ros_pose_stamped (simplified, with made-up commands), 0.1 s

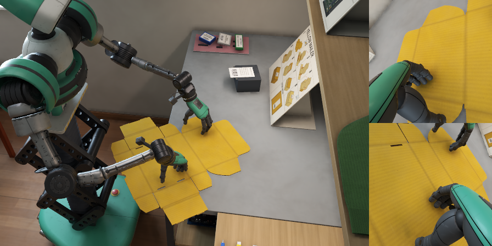R 445 -130 824, -11 -13 -99, 43 89 -16, 72, tips 15 2 125, 21 92 125, 3 87 125, -12 92 122, -28 93 108. L 508 133 824, -17 2 -99, -92 35 16, 71, tips 15 -2 125, 21 -89 126, 4 -88 125, -13 -92 122, -27 -94 107. Base. Camera 647 -1051 2000, -11 71 -70, 99 15 -1
right_pose: {position: {x: 0.4453, y: -0.1297, z: 0.8242}, orientation: {x: -0.223, y: -0.971, z: 0.073, w: 0.038}}
right_gripper: {position: 0.0724}
right_thumb: {thumb_x: 0.0147, thumb_y: 0.0020, thumb_z: 0.1247}
right_index: {index_x: 0.0210, index_y: 0.0921, index_z: 0.1252}
right_middle: {middle_x: 0.0031, middle_y: 0.0867, middle_z: 0.1253}
right_ring: {ring_x: -0.0124, ring_y: 0.0922, ring_z: 0.1215}
right_little: {little_x: -0.0277, little_y: 0.0926, little_z: 0.1080}
left_pose: {position: {x: 0.5082, y: 0.1330, z: 0.8240}, orientation: {x: 0.567, y: -0.820, z: -0.056, w: 0.064}}
left_gripper: {position: 0.0713}
left_thumb: {thumb_x: 0.0150, thumb_y: -0.0019, thumb_z: 0.1246}
left_index: {index_x: 0.0212, index_y: -0.0888, index_z: 0.1257}
left_middle: {middle_x: 0.0040, middle_y: -0.0876, middle_z: 0.1249}
left_ring: {ring_x: -0.0126, ring_y: -0.0924, ring_z: 0.1215}
left_little: {little_x: -0.0274, little_y: -0.0940, little_z: 0.1074}
base: {forward: 0.0000, left: 0.0000, turn_left: 0.000}

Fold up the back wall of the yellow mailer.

right_pose: {position: {x: 0.4419, y: -0.1213, z: 0.8199}, orientation: {x: -0.252, y: -0.963, z: 0.078, w: 0.048}}
right_gripper: {position: 0.0748}
right_thumb: {thumb_x: 0.0148, thumb_y: 0.0021, thumb_z: 0.1247}
right_index: {index_x: 0.0210, index_y: 0.0915, index_z: 0.1250}
right_middle: {middle_x: 0.0049, middle_y: 0.0918, middle_z: 0.1264}
right_ring: {ring_x: -0.0123, ring_y: 0.0918, ring_z: 0.1214}
right_little: {little_x: -0.0280, little_y: 0.0941, little_z: 0.1073}
left_pose: {position: {x: 0.5272, y: 0.1344, z: 0.8188}, orientation: {x: 0.555, y: -0.827, z: -0.060, w: 0.068}}
left_gripper: {position: 0.0779}
left_thumb: {thumb_x: 0.0150, thumb_y: -0.0027, thumb_z: 0.1247}
left_index: {index_x: 0.0202, index_y: -0.0939, index_z: 0.1257}
left_middle: {middle_x: 0.0030, middle_y: -0.0966, middle_z: 0.1259}
left_ring: {ring_x: -0.0126, ring_y: -0.0922, ring_z: 0.1215}
left_little: {little_x: -0.0276, little_y: -0.0935, little_z: 0.1077}
base: {forward: 0.0002, left: 0.0000, turn_left: 0.000}
